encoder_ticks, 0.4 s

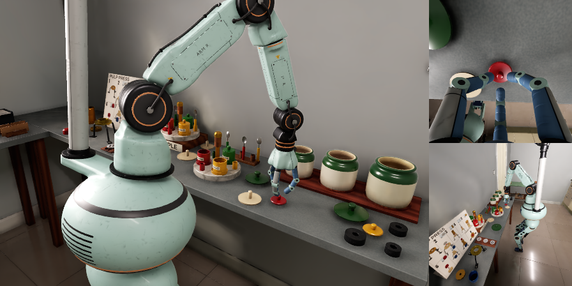R joints 33 38 118 12 19 74, 340 -235 811, 0 0 -100, -46 -89 0, 28, tips 0 -22 147, 19 11 147, -19 11 147. Torso joints 286. Base. Camera -534 -571 1322, 77 53 -36, 58 -82 2
2418,2475,3387,2185,2266,2887,28,0,-22,147,19,11,147,-19,11,147,286,0,0,2048

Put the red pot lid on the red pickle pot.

2416,2508,3378,2201,2243,2872,28,0,-22,146,19,11,147,-19,10,146,286,0,0,2048
